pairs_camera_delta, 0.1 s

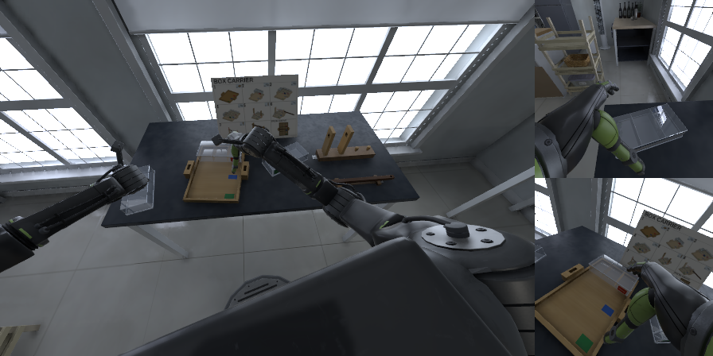R -136 -84 671, -38 52 77, -22 -86 47, 96, tips 15 -23 117, 21 118 118, 4 120 117, -13 120 114, -29 117 92. L -515 28 633, -25 6 97, 93 -25 26, 96, tips 15 31 113, 21 -124 112, 4 -124 113, -12 -125 110, -29 -119 90. Base. Camera 660, 0 -59 -81

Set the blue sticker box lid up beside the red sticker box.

R: position x=+0 y=+0 z=+0 thumb thumb_x=+0 thumb_y=-11 thumb_z=-9 index index_x=+0 index_y=+11 index_z=-10 middle middle_x=+0 middle_y=+7 middle_z=-7 ring ring_x=+0 ring_y=+10 ring_z=-8 little little_x=-1 little_y=+6 little_z=-7 | L: position x=+0 y=+17 z=+23 rotation rx=+0.0 ry=+0.1 rz=+0.0 grip=-1 thumb thumb_x=+0 thumb_y=+0 thumb_z=+0 index index_x=+0 index_y=+0 index_z=+0 middle middle_x=+0 middle_y=+0 middle_z=+0 ring ring_x=+0 ring_y=+1 ring_z=+1 little little_x=+0 little_y=-1 little_z=-1 | base forward=+0 left=+0 turn_left=+0.0
